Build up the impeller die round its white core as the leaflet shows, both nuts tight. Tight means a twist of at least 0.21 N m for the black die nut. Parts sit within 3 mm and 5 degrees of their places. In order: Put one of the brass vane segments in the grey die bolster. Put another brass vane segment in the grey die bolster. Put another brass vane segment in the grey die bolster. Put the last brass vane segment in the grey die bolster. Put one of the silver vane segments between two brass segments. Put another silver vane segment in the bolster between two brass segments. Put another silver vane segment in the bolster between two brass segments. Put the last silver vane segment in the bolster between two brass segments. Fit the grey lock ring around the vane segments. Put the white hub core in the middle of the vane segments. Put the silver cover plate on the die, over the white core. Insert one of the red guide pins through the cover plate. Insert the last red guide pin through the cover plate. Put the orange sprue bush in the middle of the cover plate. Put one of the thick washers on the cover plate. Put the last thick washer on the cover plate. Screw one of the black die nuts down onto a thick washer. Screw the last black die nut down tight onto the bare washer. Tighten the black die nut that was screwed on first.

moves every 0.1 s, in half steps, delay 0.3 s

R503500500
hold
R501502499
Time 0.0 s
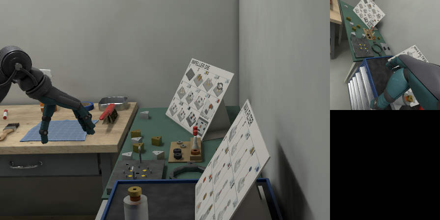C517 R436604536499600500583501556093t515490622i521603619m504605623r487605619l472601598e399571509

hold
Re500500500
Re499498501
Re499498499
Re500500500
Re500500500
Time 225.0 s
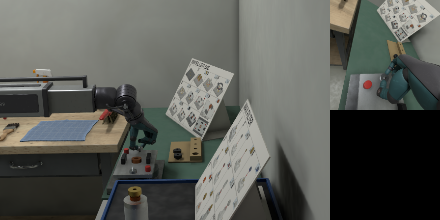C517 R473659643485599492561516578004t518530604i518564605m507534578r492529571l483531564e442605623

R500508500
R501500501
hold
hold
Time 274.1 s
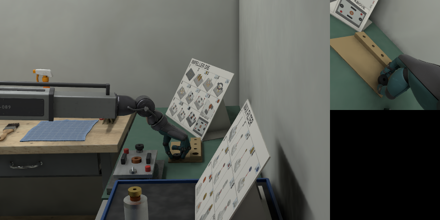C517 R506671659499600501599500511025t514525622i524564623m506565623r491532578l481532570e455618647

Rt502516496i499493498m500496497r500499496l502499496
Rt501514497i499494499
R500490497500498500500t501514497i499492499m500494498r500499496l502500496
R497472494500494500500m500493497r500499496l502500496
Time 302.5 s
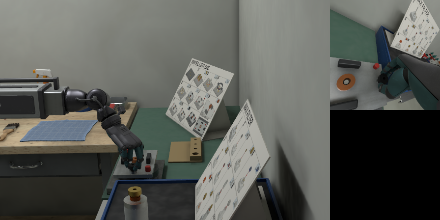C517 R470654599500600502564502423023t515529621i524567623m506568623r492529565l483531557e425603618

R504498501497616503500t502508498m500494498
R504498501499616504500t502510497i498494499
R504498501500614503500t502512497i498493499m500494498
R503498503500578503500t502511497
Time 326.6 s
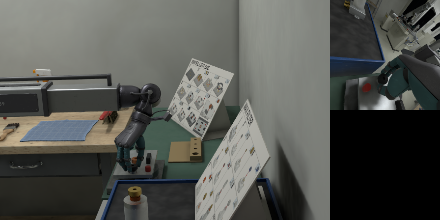C517 R470654599500600499430500428034t515523622i524572623m506572623r492529567l483531558e462603622

Ri500498500r500501503l500502504
Rr500501503l500501502
Rr500501503l500501502
Rm500498499r500500503l501500504
Rt500501500
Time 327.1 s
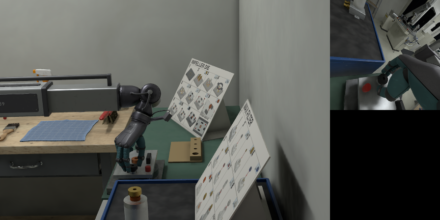C517 R470654599501600499430500428036t515522622i524573623m507573623r492531575l482532567e462603622

R503500500500498500500t501508499i500496500m500495499r500499500l501500501
Rt500502500i500498500m500499500r499500500l500500501
R501500501501496501500t500504499i500498500m500498500
R500500503501466501500t499498501m500501501
R500500503500426500500
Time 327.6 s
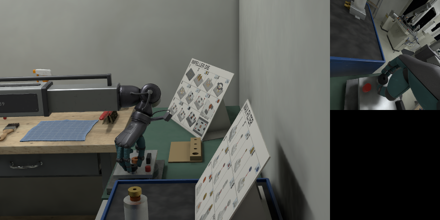C517 R470654599501600500431500428030t515526621i523571623m507570622r492531578l482532570e462603622

R500500503499402499500
R499500501499396499500
R499498501497394500500
R499498501499394499500
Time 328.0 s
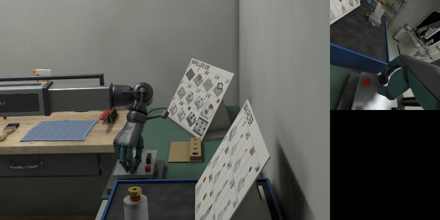C517 R470654599500600501471501404031t515524622i523570623m507571623r491531578l481532571e451603625

R500498500499394499500
R500500500499398499500
R500500500500428497500
R500498500500468497500
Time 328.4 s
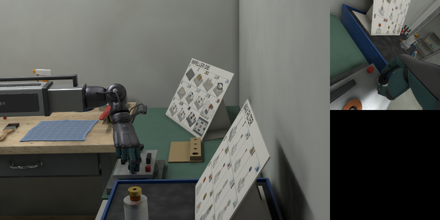C517 R470654599499600500548501413031t515524622i523570623m506571623r491531578l481532571e430603621

hold
hold
Rt500502500m500498500
Rt500505500i500496500m500495500
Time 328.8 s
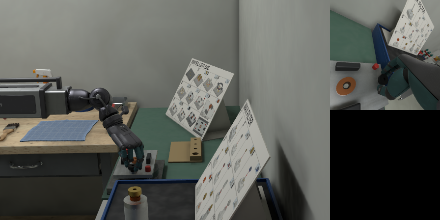C517 R470654599500600500574500433031t515524622i523570623m506571623r491531578l481532571e423603616

Rt500506500i500495500m500494500
Rt500506500i500495500m500499500
Rt500503499i500499500m500497499
Rt502515494i499493498m499490496r501499497l501500498
Rt503523491i498488497m499486495r501499496l502499496
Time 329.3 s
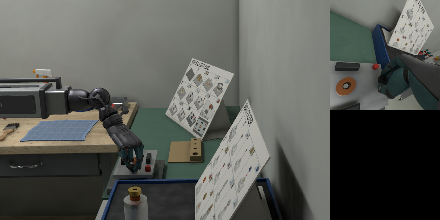C517 R470654599500600500574500433025t515528623i524567623m507568624r491531578l481532571e423603616

Rr500499496
Rm500487495r500499496l502500496
R501500501500504500500r500499496l502500496
R500500500500512500500r500499496l501500496
R501500501500520500500r500499496l501499496
R501500501500526500500t503523491r500499496l501500496
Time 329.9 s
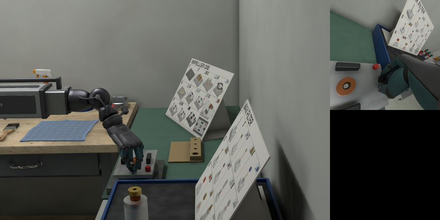C517 R470654599500600500573500432022t515529622i523566623m506567623r492530573l483531564e423603616

R500500500500530500500t504526489i498487497m499485494r500499496
R500500500500532500500t506529487i498486496m499483493r500499496l500500498
R500500500500532500500t508530486i498485495m499482492r500500496l500500498
R497500500500532500500
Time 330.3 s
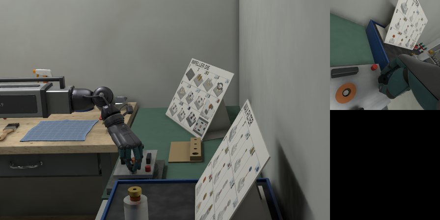C517 R470654599500600500560500420021t512530622i524565623m507567623r492529568l484531559e426603619

R497500500500532500500t511530486i497487496m498481492r500500497
R499500499501532501500t512530486r500500497
R499500499501526501500
R497500500499518501500
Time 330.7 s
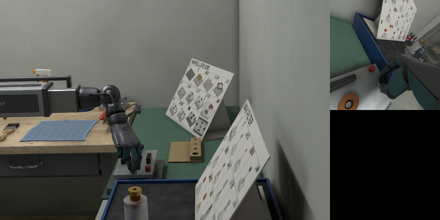C517 R470654599501600500542499409020t509531621i525564622m508568623r492528566l483531557e429603622

R497500500499514501500t514530486i497486496
R500500500500498500500
hold
hold
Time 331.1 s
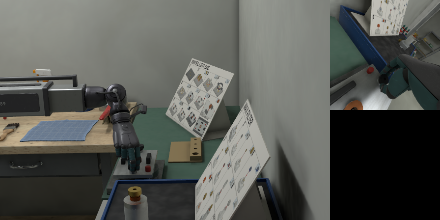C517 R470654599501600499526499404020t510531621i525564622m507568623r492528564l483531557e435603624

hold
Rt514530486i496485496
hold
Rt512525490i497487497m499484494
Rt505510497i499495499m500494498r500500499
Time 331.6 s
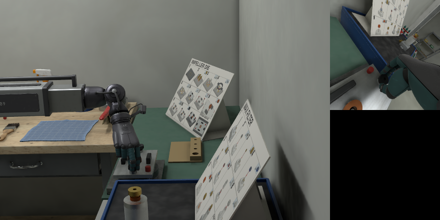C517 R470654599501600500530499405021t511531621i525565623m506568623r492528564l483531557e433603624

Rt499500500i501500500m500501500r500499500
Rt500499500r499500500
Ri500501500m500501500r500500499
Rt501500500
R501500501t501498500i500503500m500502500r500500499
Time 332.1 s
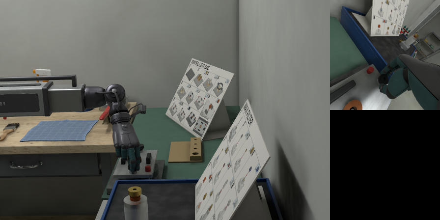C517 R470654599501600500530499405024t510529622i525566623m506569624r492528565l483531557e434603624

Rt502493499i499507499m500505499r500500503l500500502
Rt504492499i499509499l500500505
Rt503495500i499505500m500502500r499502507l499501510
Rt502499501i499501501m500499500r499501506l500501506
Ri500498501m500499500r499501505
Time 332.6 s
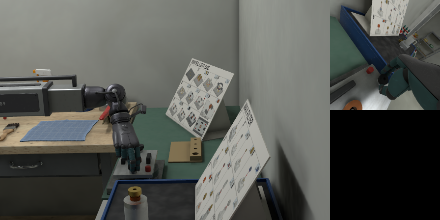C517 R470654599501600500529499404033t512524621i525572623m506573623r492528566l483530558e434603624

Ri500498500r500501503l500501502
Rr500501503l500501502
Rl500501502
Rt501502500i500498500m500499500r500501503l500501505
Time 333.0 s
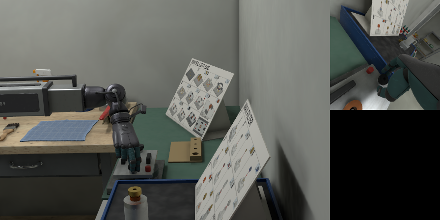C517 R470654599501600500529499404037t514521622i524574623m506573623r491529574l482531565e434603624

Rt501505500i500495500m500495500
Rt500505500l500500503
Rt500505500i500495500m500495500
Rt500505500i500495500m500499500
Rt500505500
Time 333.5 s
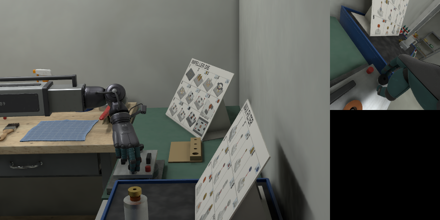C517 R470654599501600500529499404031t515525622i524570623m506570623r492531578l482533570e434603624

Rt500504499m500497499r500500499
Rt501515495i498491498m499490497r500499497l501500498
Rt502522491i498487497m499487495r500499496l501499496
Rr500499496
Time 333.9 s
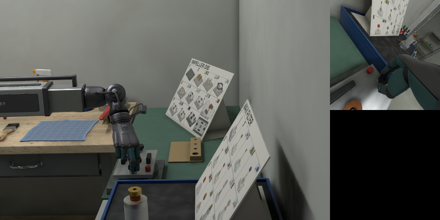C517 R470654599501600500529499404024t515529622i524567623m506569623r492531578l482532570e434603624

Rt502523490i498487496m500487495r500499496l501499496
R500500500500506500500m500486495r500499496l501499496
R500500500500514500500t503525489i498486496r500499496l501500496
R499500501501522501500t503527488m499485494r500499496l501500496
R499500501501528501500t504528487i497485496m499484493r500499496l501500496
R499500501501530501500m499483493r500499496l501500497
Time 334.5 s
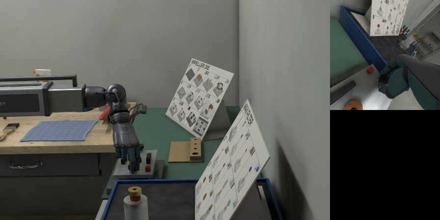C517 R470654599501600500526499403021t515530621i524565623m506567623r492529573l483531563e435604624

R499500501501532501500r500499496l500500497
R499500501500532503500
R499500501499532501500t508527487r500500497
R497500500500524500500
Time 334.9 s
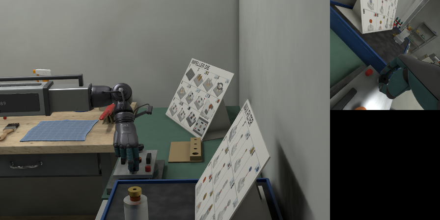C517 R471654599501600500506500400021t512531621i524565623m506568623r492528568l484531559e441603626

R496500501501516501500
R497498503501512501500t511528488r500501498
R497498503501512501500
R497500503500512500500
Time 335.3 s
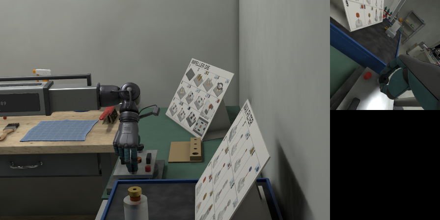C517 R471654599501600500487500401020t510531621i524564623m506568623r492528566l483531557e446603626

R497500503500512500500t513528487i497485495r499501498
R499498501500496500500
hold
hold
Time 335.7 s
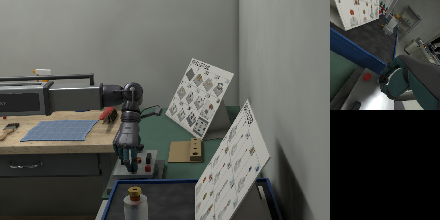C517 R471654599501600500480500402020t510531621i525564623m506568623r492528565l483531557e448603626

Rt514528487r500500498
hold
Rt507515495i498492498m500491497r500500499
Rt498500500i500499500m500501500r500500501
Ri500501500
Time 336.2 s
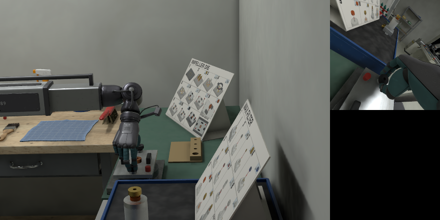C517 R471654599501600500483500401020t512530621i525564622m506568623r492529564l483531556e447603626

Rt499500500
R501500501t500500499i499501500m500500499r500500499
Rt500499500m500501500
Rt501495499i500505500m500505500r499500500l500500501
Rt503493500i499508500m500506500r499500503l500499505
Rt503495501i499507500m500504500r499502506l500500508
Rt503498501i499503500m500501500r500502508l500500506
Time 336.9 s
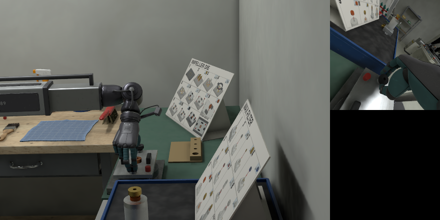C517 R471654599501600500482500402028t510527621i525568623m506571623r492529565l483531557e447603626

Ri499499500m500498500r500501506l500502508
Rr500500505l500502506
Rt501500500r500501503l500502505
Rr500501502
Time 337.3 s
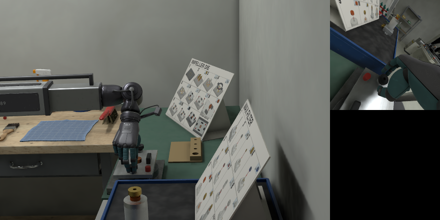C517 R471654599501600500482500402037t514522622i524574623m506575623r492530574l483531565e447603626

hold
Rl500500502
hold
R501490501l500500501
R500472503
R501462510500488500500
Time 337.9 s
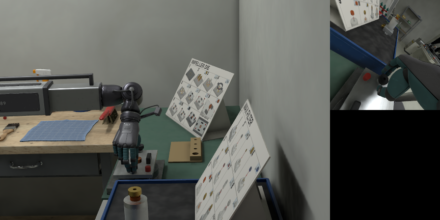C517 R471654599501600500482500402036t515522622i524573623m506573623r492531578l482532570e447603626

R501466524500470500500
R502474537499452501500
R502486545499440501500
R503494550500434500500
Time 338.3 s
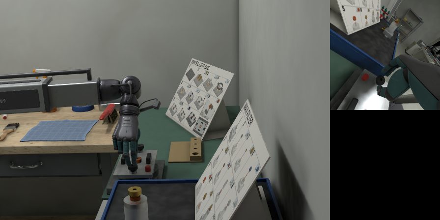C517 R471647601501600500493500400036t515522622i524573623m506573623r492531578l482532570e444597628

R503498552500432500500
R503498552500432500500
R503500552501432499500
R502500551501430499500
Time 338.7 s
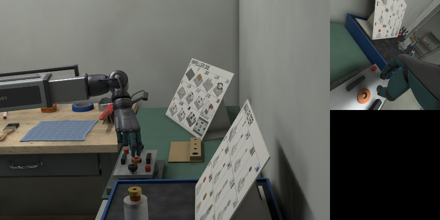C517 R471645612500600500540500408036t515522622i524573623m506573623r492531578l482532570e432596633

R503500550501430499500
R503500550501432499500
R503500550500432500500
R503502550500432500500
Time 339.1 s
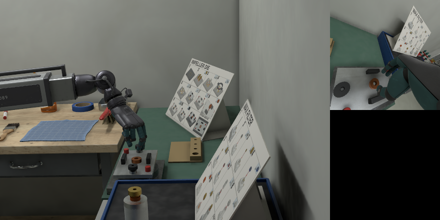C517 R471645623500600500581500441036t515522622i523573623m506573623r492531578l482532570e423596634

R505504551503432500500
R503508550503434500500
R503512550503434500500
R504514541503444500500
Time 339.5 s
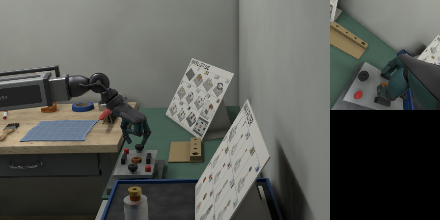C517 R472645632499600499598500482036t515522622i523573623m506573623r492531578l482532570e420596632

R504514530503458500500
R504512518501474501500
R503506509
hold
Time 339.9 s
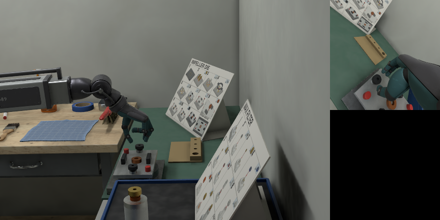C517 R472648643500600499595500530036t515522622i523573623m506573623r492531578l482532570e422598629

R500500500501500499500
hold
hold
R503514500
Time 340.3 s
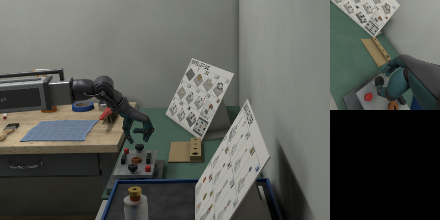C517 R472648644500600499594500534036t515522622i523573623m506573623r492531578l482532570e423599629

R503526500501500501500
R501528499
R501524499
R503514500
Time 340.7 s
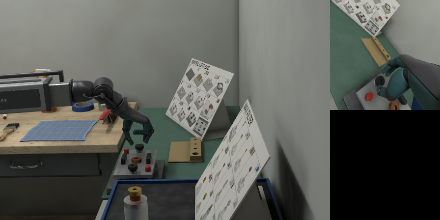C517 R472651644500600500594500534036t515522622i523573623m506573623r492531578l482532570e423601629

R501506501
hold
hold
Rt500501500m500499500
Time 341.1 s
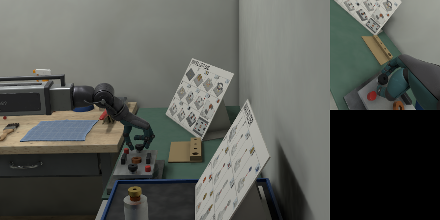C517 R472655643500600500594500534036t515522622i523573623m506573623r492531578l482532570e423604628

Rt500505500i500497500m500495500
hold
Rt500504500i500496500m500495500
Rt500504500i500496500m500495500
Rt500504500m501500500
Rt500500499i500501500m500499500
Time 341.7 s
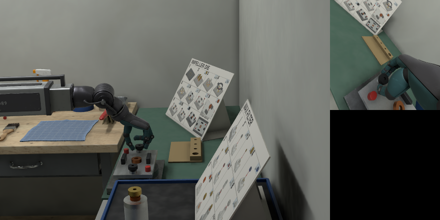C517 R472655643500600500594500534029t515526622i523570623m506569623r492531578l482532570e423604628

Rt501511496i499495499m500493497r500499498l501500499
Rt502522492i499489498m499486495r500499496l501499496
Rt503529488i498484496m499483493l502499496
R503500500500502500500r500499496l502499496
R503498500500508500500t503525489i498487496m500485494r500499496l502500496
R501498499500514500500t502520493i499490498m500488496r500499496l501499496
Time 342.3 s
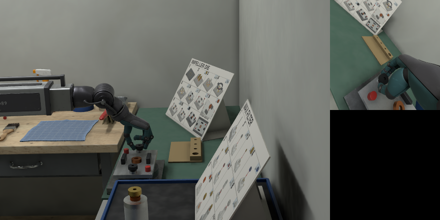C517 R472655643500600500594500534023t515530621i524567623m506567623r492531576l482531568e423604628

R500500500500524500500r500499496l501499496
R501500501500534500500r500499496l500499496
R501500501500538500500m499487495r500499496
R501500501500538500500i498491498r500499496l500501498
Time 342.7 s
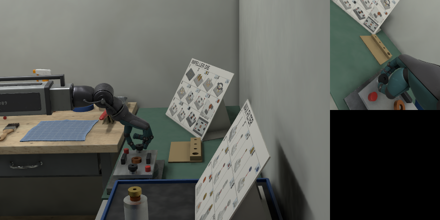C517 R472655643500600501596500529022t515530621i524566623m507567623r492530572l484531563e423604629

R501500499500538500500t507523491i498490497m499485494r500499496
R501498499499538501500t509526489i498489497m499483493r500500496l500501499
R501498499499540501500t510529487i497487496m499482492l500501499
R501498501500540500500
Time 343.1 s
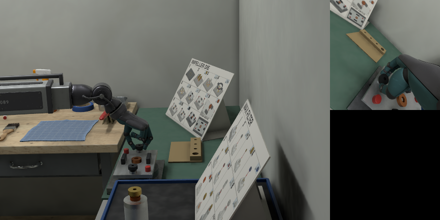C517 R472655644500600501600500499021t511530621i524565623m507567623r492528568l484530558e420604637

R500498500500540500500t510528487r500501498
R500498500499536501500t511529487r500501498
R501498499499528501500
R501498499500520500500
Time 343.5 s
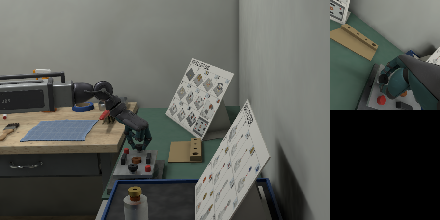C517 R473655644500600501596500473021t511530621i524565622m507567623r492528565l483531557e421604642

R500498500500514500500
R500498500500514500500t512529486
R500498500500514500500
R500498500500514500500
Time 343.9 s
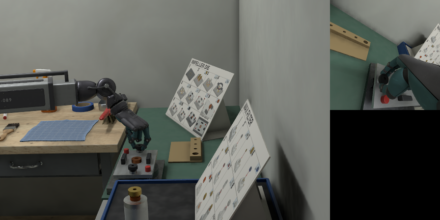C517 R473655644500600500588500453021t511530621i524565622m507567623r492529564l483531556e423604647

R500500500500500500500t513529486i497486496
hold
hold
hold
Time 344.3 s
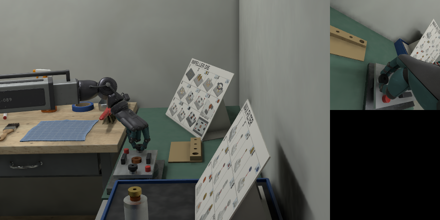C517 R473655644500600500584500446021t512531621i524565622m507567623r492529564l483531556e423604649

hold
Rt509525490i497488497m498484494
Rt504511497i499495499m499493498
Rt499500500i501500500m501500500r500499500
Rt500499500i500501500m501501500r500500501
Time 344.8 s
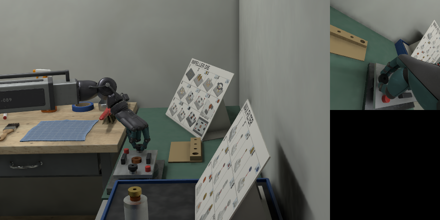C517 R472655644500600500586500448021t515530621i524566622m507567623r492529564l483531556e423604648

Rr500500499
R501500501500500500500t501500500i499501500m500500499r500500499
Rt501498500i500502500m500502500r500500499
Rt501493500i500506500m500506500r500500502l500500502
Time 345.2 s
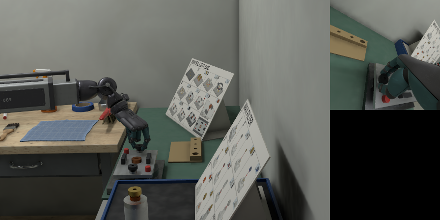C517 R472655644500600500585500448026t514528622i524568623m507569623r492529565l483531557e423604648

Rt501493500i500507500m500505500r499500503l500500504
Rt500496500i499504500m500502500r499502509l499500509
Rt500499500m500499500l499501510
Ri500498500r500501505
Ri500498500r500501503l500501502
